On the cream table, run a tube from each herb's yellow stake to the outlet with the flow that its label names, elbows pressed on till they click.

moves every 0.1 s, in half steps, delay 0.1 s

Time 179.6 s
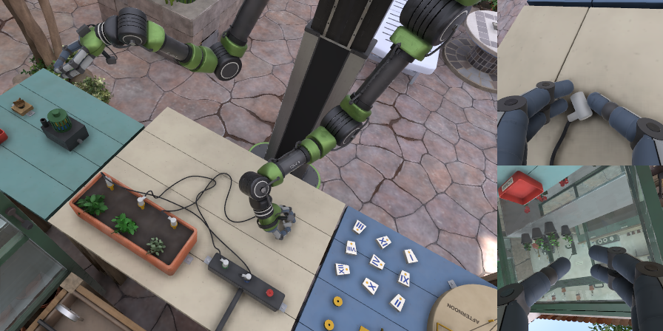C557 R392668426429545446554485417020t500481645i512518646m488518646e504688477 L568748354570570512482534408019t500517643i512483646m488480647e600687414

L504490500t500513503
L505478498t500513503
L504470497500492500500t500512503m500501500
L496464494500480500500t500505501
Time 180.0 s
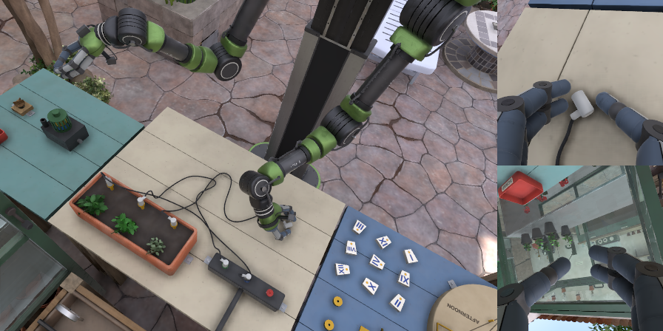C557 R392668426429545446554485417020t500481645i512518646m488518646e504688477 L568746354570570513482535408031t500530646i512482646m488480647e601687415

L482460487500470500500t500493500
L466460479500462500500t500490499
L448464470500460500500t500491499
L437472465500462500500t500495499
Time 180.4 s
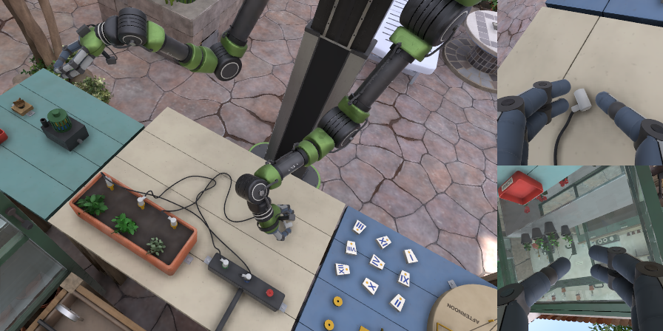C557 R392668426429545446554485417020t500481645i512518646m488518646e504688477 L564740351566570525500534406024t500523646i512482646m488481647e593682407

L440478467500470500500
L453486473499478502500
L474490485499486502500
hold
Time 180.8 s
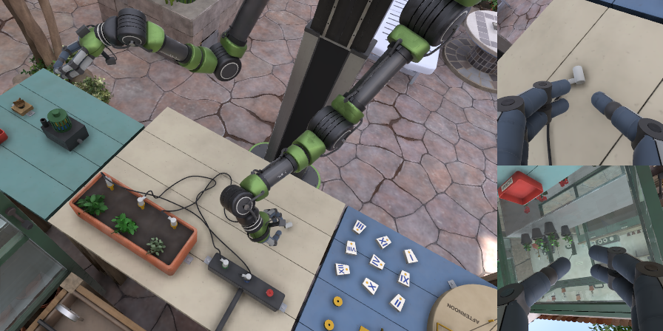C557 R392668426429545446554485417020t500481645i512518646m488518646e504688477 L555738346562570535513534407022t500521645i512482646m488481647e583671397

hold
L502498501
hold
hold
L516504508500502500500
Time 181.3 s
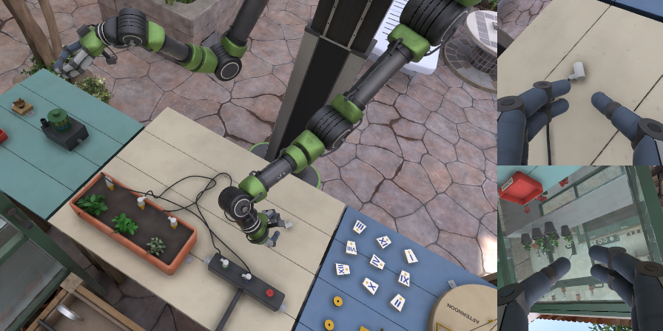C557 R392668426429545446554485417020t500481645i512518646m488518646e504688477 L554737346561571536514534407022t500521645i512482646m488481647e582670397

L532508516
L551514524500502500500
L560518528500504500500
L562526532
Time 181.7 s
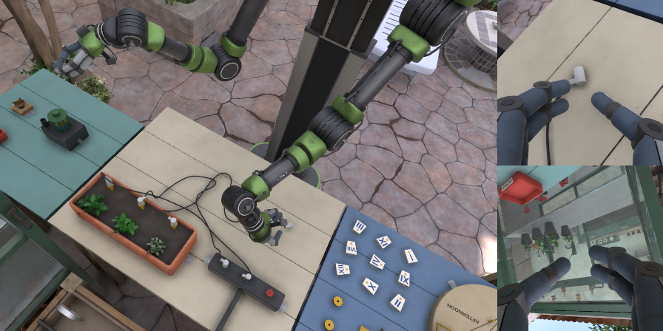C557 R392668426429545446554485417020t500481645i512518646m488518646e504688477 L559739348562571535514534407022t500521645i512482646m488481647e588676401

L560532531500504500500
L551536524
L538536518500502500500
L523532509
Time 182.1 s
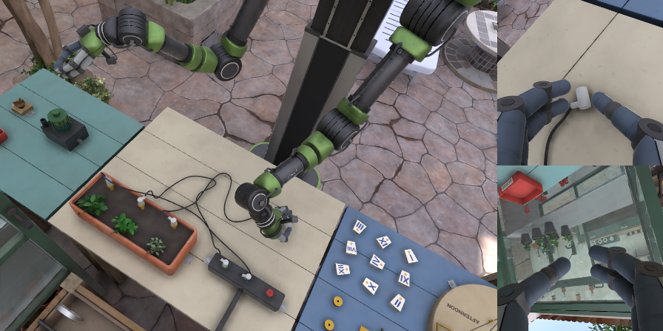C557 R392668426429545446554485417020t500481645i512518646m488518646e504688477 L568744353562571534512534407022t500521645i512482646m488481647e596682407

L511528505
L505522503
L504516502
hold
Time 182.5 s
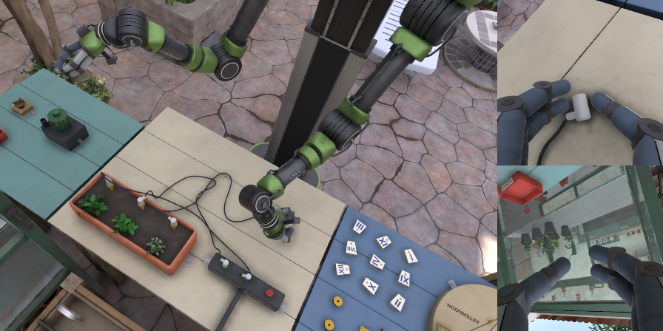C557 R392668426429545446554485417020t500481645i512518646m488518646e504688477 L569748353563570533512534407021t500519645i512482646m488481647e596683407

L503512504t500497501i500504500m500505500
hold
Lt500498501i500505500m500505500
Lt500498501i500505500m500506500
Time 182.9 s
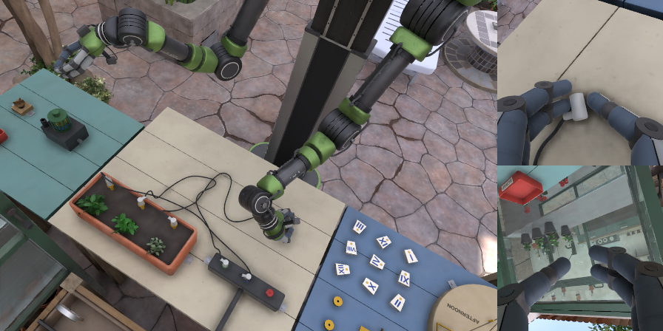C557 R392668426429545446554485417020t500481645i512518646m488518646e504688477 L569749353563571533511533406012t500514644i512484646m488485647e596682407

Lt500498501i500505500m500501499
Lt500503501i500505500m500500499
Li500505500
Li500505500
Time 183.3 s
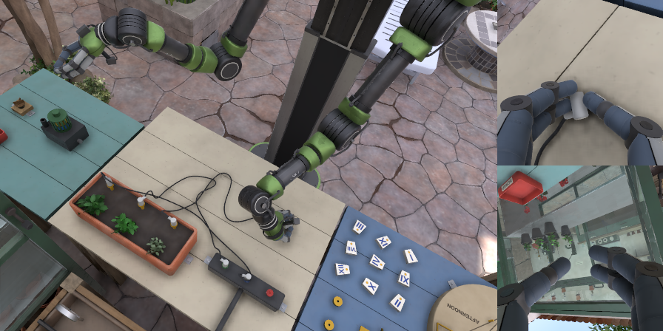C557 R392668426429545446554485417020t500481645i512518646m488518646e504688477 L569749353563571533511534406008t500512644i512490647m488484647e596682407

Li500505500
Lt500501501i500501499m500502499
Lt500495499i500505497m500507498
Lt500489496i500509495m500511496
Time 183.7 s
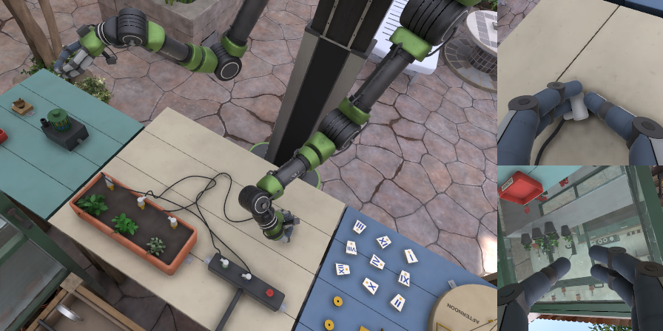C557 R392668426429545446554485417020t500481645i512518646m488518646e504688477 L569749353563571533511534407006t500512644i512494646m488485646e596682407

Lt500488494i500510495m500513495
Lt500489495m500514495
hold
hold
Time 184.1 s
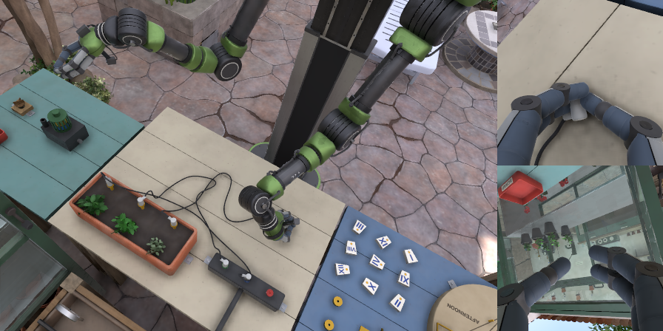C557 R392668426429545446554485417020t500481645i512518646m488518646e504688477 L569749353563571533511534407000t500509642i512500643m488485646e596682407

L503488504
L503472504
L503448499495498506500
L502428492488496516500t500496499i500501500m500511496
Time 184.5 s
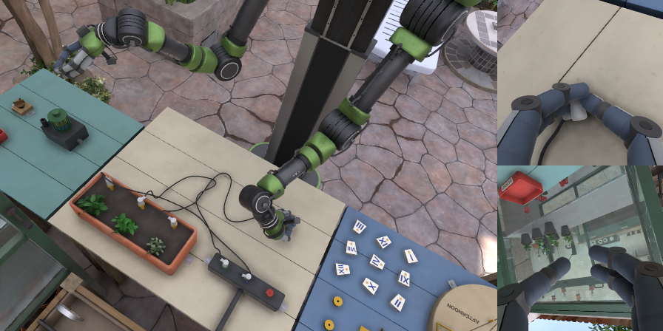C557 R392668426429545446554485417020t500481645i512518646m488518646e504688477 L569746354562571533511534407000t500508642i512500643m488485646e597683408

L501412480476490533500t500500501i500497502m500508498
L500402467465486545500
L498404448459482553500t500497499i500499500m500508497
L496412434454482558500t500494497i500502499m500509496
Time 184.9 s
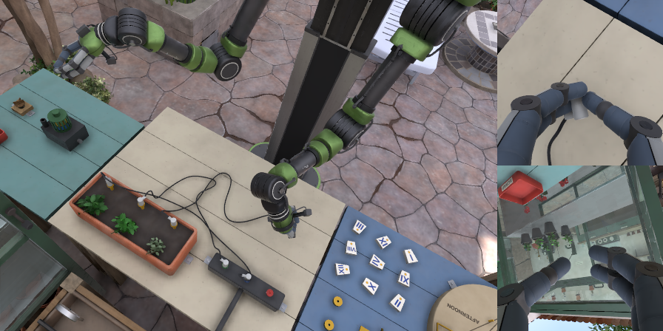C557 R392668426429545446554485417020t500481645i512518646m488518646e504688477 L568732349543587524512521403002t500511644i512498644m488486647e605688412

L490426420454480560500t500492496i500504498m500510496
L488438410454480560500t500490496i500504498m500511496
L481452400454480560500t500490496i500505498m500513495
L479464395454482560500t500492496i500503498m500512495
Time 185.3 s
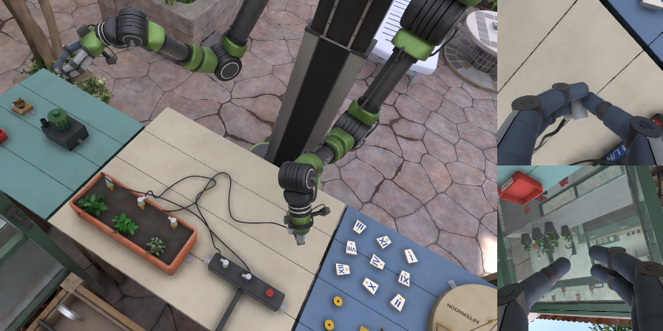C557 R392668426429545446554485417020t500481645i512518646m488518646e504688477 L565721332506600499520498402000t500509643i512500643m488486647e611690414

L476478393452482559500t500491496i500504498m500514494
L474490392452482559500t500490495i500504498
L470504395452482559500i500505498m500515494
L467514398451480561500
